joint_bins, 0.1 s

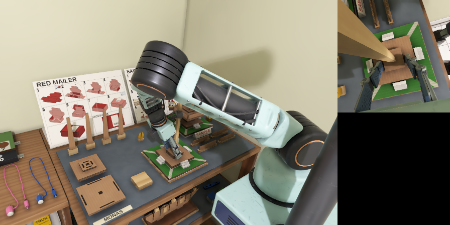R joints -61 63 -57 112 40 41 76, 458 13 67, 0 -43 -90, -100 0 0, 63. Torso joints 425. Base. Camera -141 525 674, 69 -55 -48, -59 -81 8

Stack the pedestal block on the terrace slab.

128 128 128 128 128 128 128 130 128 128 128 128
